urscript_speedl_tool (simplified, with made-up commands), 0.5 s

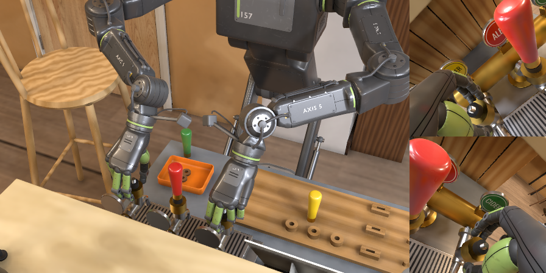R -174 831 802, 0 100 0, -52 0 -85, 41, tips 15 19 124, 24 74 125, 6 74 125, -10 40 63, -22 40 58. L 25 832 713, -1 100 1, 52 -1 86, 41, tips 15 -19 124, 24 -74 125, 6 -74 125, -10 -40 62, -21 -40 56. Base. Camera 985, -1 65 76, 100 2 0

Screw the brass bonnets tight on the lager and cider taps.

right: speedl(in_tool([-0.003, -0.002, 0.000, 0.02, 0.00, -1.45]), a=5)
right: rq_move(147)
right: set_thumb([0.000, 0.000, 0.000])
right: set_index([0.000, 0.000, 0.000])
right: set_middle([0.000, 0.000, 0.000])
right: set_ring([0.000, -0.001, 0.002])
right: set_little([-0.001, -0.002, 0.004])
left: speedl(in_tool([0.002, -0.001, -0.001, 0.02, 0.00, -1.44]), a=5)
left: rq_move(146)
left: set_thumb([0.000, 0.000, 0.000])
left: set_index([0.000, 0.000, 0.000])
left: set_middle([0.000, 0.000, 0.000])
left: set_ring([0.000, 0.001, 0.005])
left: set_little([0.000, 0.001, 0.003])
set_base([0.000, 0.000, 0.000])
